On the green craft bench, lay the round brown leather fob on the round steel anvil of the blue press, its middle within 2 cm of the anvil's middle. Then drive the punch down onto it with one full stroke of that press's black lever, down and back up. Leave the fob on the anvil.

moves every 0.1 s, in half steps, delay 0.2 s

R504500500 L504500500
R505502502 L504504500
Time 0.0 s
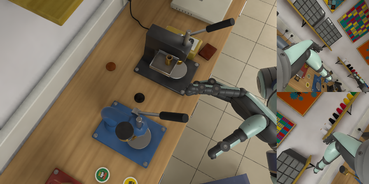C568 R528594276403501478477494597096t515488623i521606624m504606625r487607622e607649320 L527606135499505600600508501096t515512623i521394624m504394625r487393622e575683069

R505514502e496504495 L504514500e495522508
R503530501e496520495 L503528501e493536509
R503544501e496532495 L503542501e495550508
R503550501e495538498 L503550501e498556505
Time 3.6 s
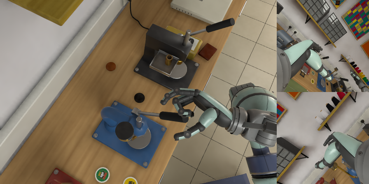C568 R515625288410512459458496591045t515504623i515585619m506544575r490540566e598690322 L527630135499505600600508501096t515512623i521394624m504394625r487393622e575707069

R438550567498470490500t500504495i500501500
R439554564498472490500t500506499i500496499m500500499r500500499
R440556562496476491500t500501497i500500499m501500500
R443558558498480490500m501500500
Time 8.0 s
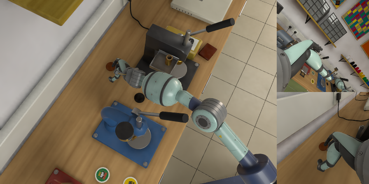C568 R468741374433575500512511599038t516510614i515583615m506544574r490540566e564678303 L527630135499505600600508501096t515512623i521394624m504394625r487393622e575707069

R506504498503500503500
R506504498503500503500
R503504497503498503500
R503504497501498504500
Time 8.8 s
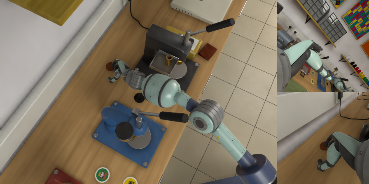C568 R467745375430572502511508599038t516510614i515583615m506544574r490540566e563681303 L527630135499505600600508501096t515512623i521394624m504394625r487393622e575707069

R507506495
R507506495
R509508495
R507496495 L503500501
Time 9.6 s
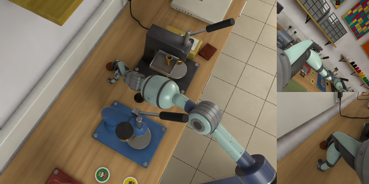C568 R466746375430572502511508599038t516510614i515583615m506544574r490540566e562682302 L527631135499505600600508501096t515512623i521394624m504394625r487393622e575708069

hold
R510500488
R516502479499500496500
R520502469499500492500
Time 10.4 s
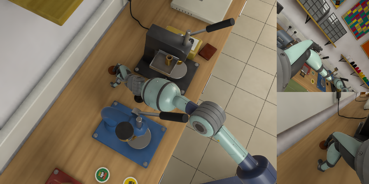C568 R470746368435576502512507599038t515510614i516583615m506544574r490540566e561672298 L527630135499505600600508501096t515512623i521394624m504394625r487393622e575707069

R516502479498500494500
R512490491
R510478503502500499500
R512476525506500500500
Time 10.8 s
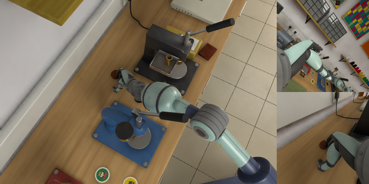C568 R473745364438579502513507599038t515510614i515583615m506544574r490540566e560666295 L527631135499505600600508501096t515512623i521394624m504394625r487393622e575708069

R516482541508500499500
R518490542508502499500
R515494533508500499500
R509496518
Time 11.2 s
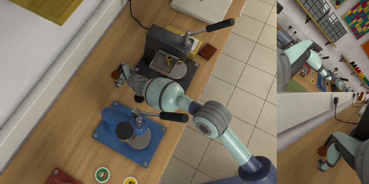C568 R476742372439579507513501599038t515510614i515583615m506544574r490540566e563668298 L527630135499506600600508501096t515512623i521394624m504394625r487393622e575707069

hold
hold
hold
R503500497
R501502497
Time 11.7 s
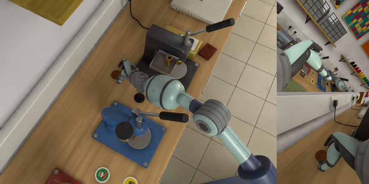C568 R476742374439579508513500599038t515510614i515583615m506544574r490540566e563669299 L527630135499505600600508501096t515512623i521394624m504394625r487393622e575707069

R500504500
R497504499
R497502499
R499502498
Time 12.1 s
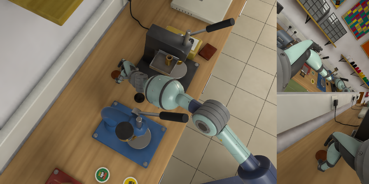C568 R475743374440579508513500599038t515510614i515583615m506544574r490540566e563672299 L527631135499505600600508501096t515512623i521394624m504394625r487393622e575707069

R499504498500502500500
R500506500
R502508499
R503506497
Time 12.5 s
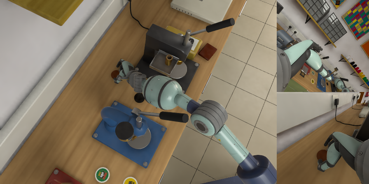C568 R473744375440579508514500599038t515510614i515583615m506544574r490540566e562674300 L527631135499505600600508501096t515512623i521394624m504394625r487393622e575707069

R505506496
R505506496
R507508495
R507506495
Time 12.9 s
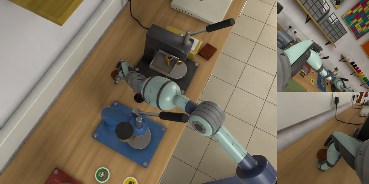C568 R473746375440579508514500599038t515510614i515583615m506544574r490540566e561676300 L527630135499505600600508501096t515512623i521394624m504394625r487393622e575707069

R505506496
R505508496
R507496495 L503500501
R506496498
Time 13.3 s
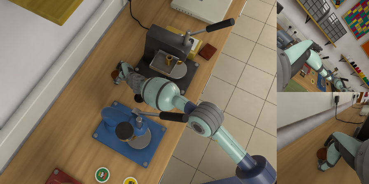C568 R473748375440579509514500599038t515510614i515583615m506544574r490540566e560677299 L527630134499505600600508501096t515512623i521394624m504394625r487393622e575707069

hold
hold
hold
R507498495
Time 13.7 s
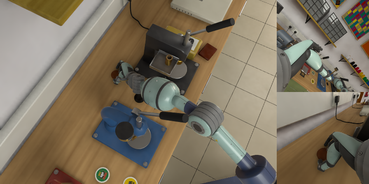C568 R473748375440579508514500599038t515510614i515583615m506544574r490540566e561677300 L527631135499505600600508501096t515512623i521394624m504394625r487393622e575708069

Rt500502497i500499497
R505504496t501505494i501495493
R505510496t501505494i501495493
Rt501504496i501495496
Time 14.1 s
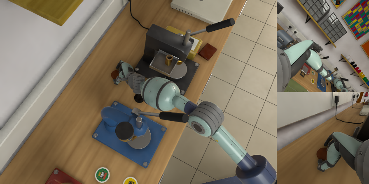C568 R473748375440579508514500599035t515513611i515581612m506544574r490540566e560677300 L527631135499505600600508501096t515512623i521394624m504394625r487393622e575708069

Rt501504498i501496499r500500501
R507496495t501504499i501496500
R507492497t500504500
R506484498t499502500i500497499r500501499
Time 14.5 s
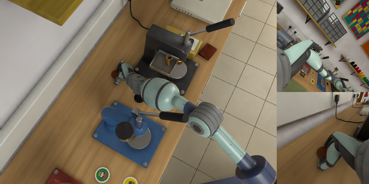C568 R473749375440580508514500599028t516517607i516576608m506544574r490540566e560677300 L527631135499505600600508501096t515512623i521394624m504394625r487393622e575708069

R505478496t500505499i501494498m501500497r500500497
R505472496t501507498i501492497
R507470495m500500497r500500497
R507480495m500500497r500500497
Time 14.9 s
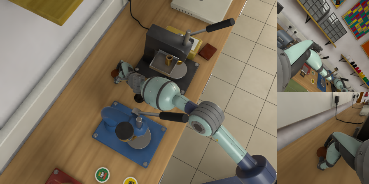C568 R473745375440579508514500599028t516517607i517576608m506544572r490540564e562675300 L527631135499505600600508501096t515512623i521394624m504394625r487393622e575708069

Rm500500497r500500497
Rt499507498m500500497r500500497
hold
R505494496m500500497r500501497
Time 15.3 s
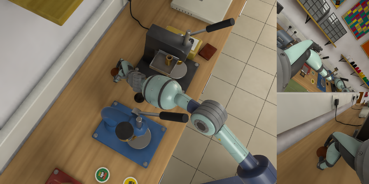C568 R473743375440579508514500599028t517517607i516577608m506544569r490540561e562674300 L527631135499505600600508501096t515512623i521394624m504394625r487393622e575708069

R506488487501494502500
R506482476501488502500
R507474463501482502500m500500497r500501498
R507466452501478502500
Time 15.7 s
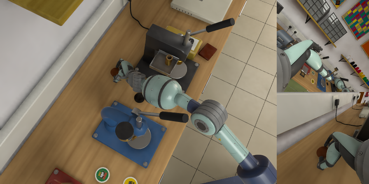C568 R473742373439579506511500599028t517517607i516577608m506544566r490541558e564671300 L527631135499505600600508501096t515512623i521394624m504394625r487393622e575708069

R507456440502472499500
R509450430501468497500m500501499r499502499e524452491
R518450424500466500500e533450492
R530454422501466502500e544452498
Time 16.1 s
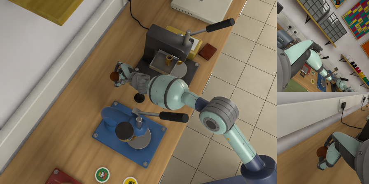C568 R473734362439579496492499600028t516517607i516577608m506544563r490542556e570658298 L527631135499505600600508501096t515512623i521394624m504394625r487393622e575708069

R543462423500466504500e545452494
R553468426497466508500e539454485
R562482427495466508500e541464489
R566492425495466508500e548474501
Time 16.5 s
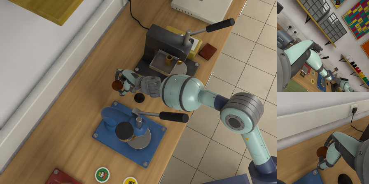C568 R482723343440577478464499593028t516517607i516577608m506545563r489544555e582644295 L527631135499505600600508501096t515512623i521394624m504394625r487393622e575708069

R565504424496466506500e558492523
R558516422497464503500e555508532
R543528417500464500500
R531536413503464497500
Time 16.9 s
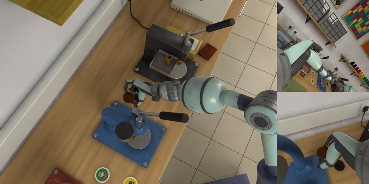C568 R494722329443573463445499583028t516517607i516577608m506545563r489544555e597639297 L527631135499505600600508501096t515512623i521394624m504394625r487393622e575708069

R515538411506466493500e497522520
R506534410506468493500e489524521
R508528420506472493500
R508522433507476495500
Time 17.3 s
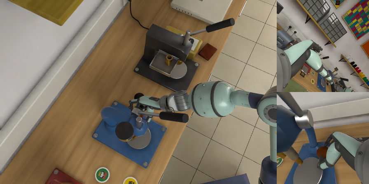C568 R500731306458577451423499564028t516517607i516577608m506545563r489544555e601641300 L527631135499505600600508501096t515512623i521394624m504394625r487393622e575708069

R507524450503482497500
R505528474501490497500
R505526490
R504520499
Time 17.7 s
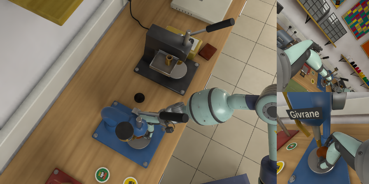C568 R501737295468579449415499553028t516517607i516577608m506545563r489544555e599643302 L527631134499505600600508501096t515512623i521394624m504394625r487393622e575708069

R504510500
hold
hold
hold
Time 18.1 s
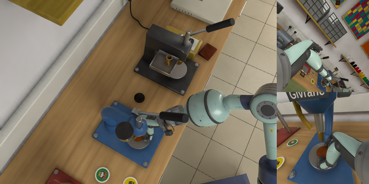C568 R501739295468579449415499552028t517517607i516577608m506545563r489544555e597644302 L527631134499505600600508501096t515512623i521394624m504394625r487393622e575708069

Rt499505498i500494498
Rt500502500i500498500
Rt500499500i500501500
hold
Rt500499500
Rt499498501i499502501
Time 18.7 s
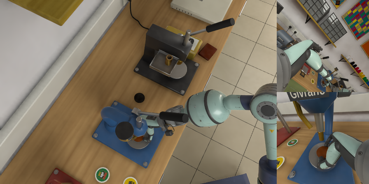C568 R501739295468579449415499552029t517517607i516577608m506545563r489544555e597644302 L527631135499505600600508501096t515512623i521394624m504394625r487393622e575708069

R503500501t499496503i499504503
Rt498495504i499504504
hold
Rt498495502i500503502
R503504501t497493504i499505504m500500501
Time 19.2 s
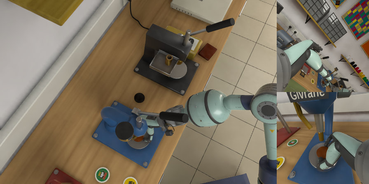C568 R501739295467579449415499553033t517515610i516580611m506545563r489544555e598644302 L527631134499505600600508501096t515512623i521394624m504394625r487393622e575708069

R503498503t496492505i499507506m500499505r500498504
R507490506t495493505i499507506m500500506r501497506
R514484509502498499500t494494504i499505504m500500506r500499506
R525480514m500500506r500499506
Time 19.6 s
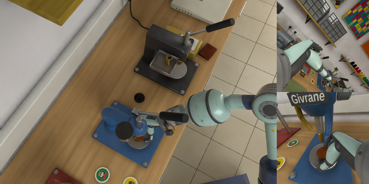C568 R502737296468579448415500552043t515508615i515587617m506544568r490541560e599644302 L527631134499505600600508501096t515512623i521394624m504394625r487393622e575708069

R542476520501496504500t499500500i500497499m500499505r500499505
R561474526504494505500t503504498i500496497e518482487
R576470531506490504500m500500502e530478484
R584462534506488504500e544480485
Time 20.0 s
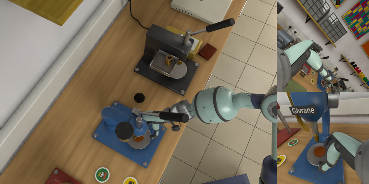C568 R512732301468580449413496549040t513508615i515584616m506543573r490540565e606639300 L527631135499505600600508501096t515512623i521394624m504394625r487393622e575708069

R581446531508484505500t501501499e553478482
R571434522511480506500e551478476
R557430515512480508500e546486480
R541434508511480506500e560508500
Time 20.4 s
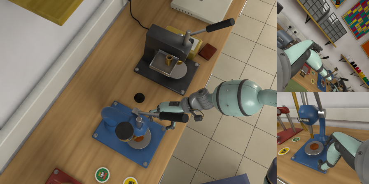C568 R527722306470582451409490539038t515510614i515584615m506544574r490540566e622634295 L527631135499505600600508501096t515512623i521394624m504394625r487393622e575708069

R534436504511480506500e574532519
R532432505512482508500e574544525
R531428503512480508500e561548524
R532422500512478508500e547546521
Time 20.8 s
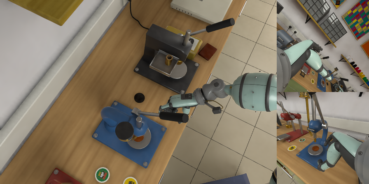C568 R535707307472584454405481524038t515510614i515584615m506544574r490540566e642639296 L527631135499505600600508501096t515512623i521394624m504394625r487393622e575708069

R534412500514476509500e535542519
R539404502517474511500e523532515
R541402501517472511500e508522514
R540402499515470511500e498526522
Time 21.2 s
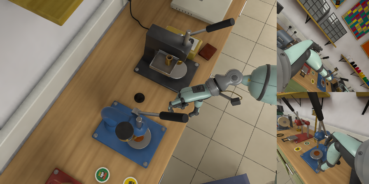C568 R542688307473587458404472504038t515510614i515584615m506544574r490540566e656650298 L527631135499505600600508501096t515512623i521394624m504394625r487393622e575708069

R538402498516470513500e488536535
R534404493516472513500e475538540
R527404481515472511500e461516532
R514412463514474509500e449502530
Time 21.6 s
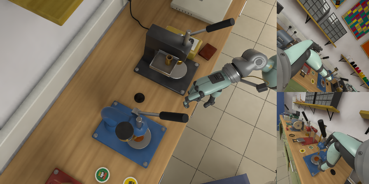C568 R550667307473589464409465480038t515510614i515584615m506544574r490540566e658659303 L527631135499505600600508501096t515512623i521394624m504394625r487393622e575708069

R491430443512480508500e447488523
R477452434507486508500e450474510
R474470437504490505500
R479480450503492503500
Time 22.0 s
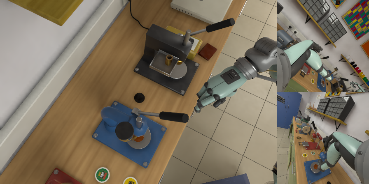C568 R548650294473591468416462461038t515510614i515584615m506544574r490540566e652658306 L527631135499505600600508501096t515512623i521394624m504394625r487393622e575708069

R484486465
R491492478501496502500
R498496490
hold
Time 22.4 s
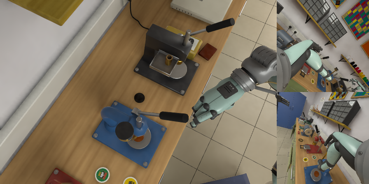C568 R544648287473591469418462458038t515510614i515584615m506544574r490540566e648654306 L527631135499505600600508501096t515512623i521394624m504394625r487393622e575708069

hold
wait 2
R503498503
hold
hold
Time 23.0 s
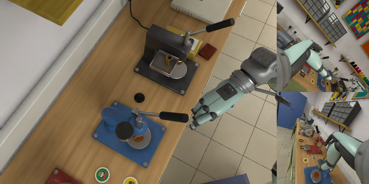C568 R544648287473591469418461457038t515510614i515584615m506544574r490540566e648655306 L527631135499505600600508501096t515512623i521394624m504394625r487393622e575708069

R504500500
Rt508504502i501507502m500500504r500500501
Rt532519503i504527501m499505525r500499514
Rt550540494i509545493m497542550r497518543
Rt547559479i515549481m495595533r492566551
Rt526559471i514533481m500605498r488605515
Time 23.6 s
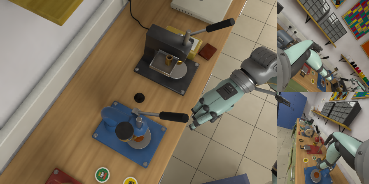C568 R544648287473591469418461457038t535519618i517601617m507545590r490538574e648655306 L527631135499505600600508501096t515512623i521394624m504394625r487393622e575708069

Rt505540477i510516486m504570477r490589485
Rt495521488i505507492m504528478r493552470
Rt494508496m502508491r498514485
Rt497504498
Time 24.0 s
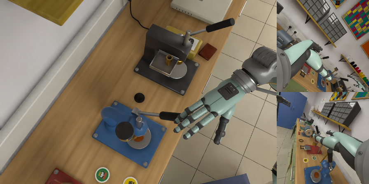C568 R545648287473591469418461457050t572582589i532643597m504652604r478641602e648655306 L527631134499505600600508501096t515512623i521394624m504394625r487393622e575708069

R504498500
R494502500r500499501
R480510499
R463520499
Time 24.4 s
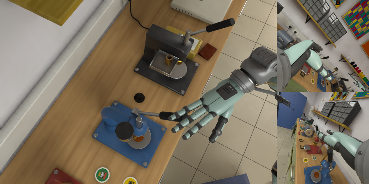C568 R544648287473591469418461457049t568588587i534646593m505657598r477648593e648654306 L527631135499505600600508501096t515512623i521394624m504394625r487393622e575708069

R452528499500502500500
R446532499
R446534499498500501500
R460536496
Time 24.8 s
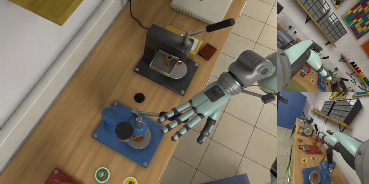C568 R535653287473591469418462458048t568588587i534646593m505657598r477648594e641654308 L527631135499505600600508501096t515512623i521394624m504394625r487393622e575708069

R480540493
R503538490501498504500
R521534488502498506500
R533538485503494507500e509528513
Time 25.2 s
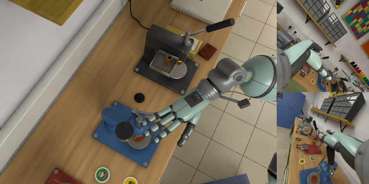C568 R527663285473591468419461457048t568588587i534646593m505657598r477648594e639656310 L527631135499505600600508501096t515512623i521394624m504394625r487393622e575708069

R541548480502490512500
R545562476504488516500
R548574475505484518500
R546580476505484519500
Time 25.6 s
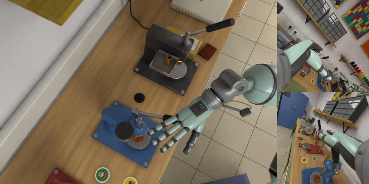C568 R534672281468589468424456453048t568588586i534646593m505657598r477648594e648666312 L527631134499505600600508501096t515512623i521394624m504394625r487393622e575708069

R541586480507484519500
R535592484507484519500e507566512
R525594488507484519500e503568514
R519594493509484518500e494558513
